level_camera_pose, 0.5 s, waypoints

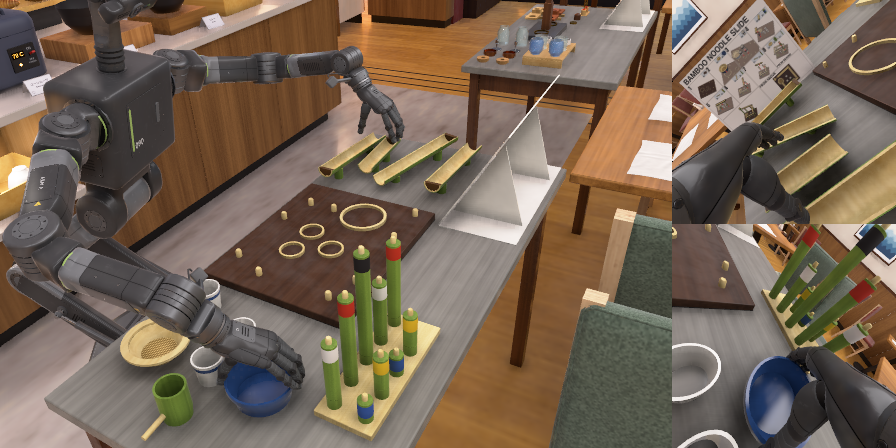R -177 763 711, 1 100 0, 100 -1 9, 96, tips 15 -23 117, 21 112 121, 4 109 125, -12 107 121, -28 102 103. L 74 701 1554, 0 100 0, -80 0 59, 96, tips 15 12 123, 21 -106 124, 4 -106 125, -13 -107 122, -28 -104 102. Base. Camera 801, -3 54 84, 100 6 0
R456691428501600500600499509096t500500500i500500500m500500500r500500500l500500500 L519675638500600500420500559096t500500500i500500500m500500500r500500500l500500500 B500500500

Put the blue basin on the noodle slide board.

Rt498516505i500489504m500495499r500497501l500502499
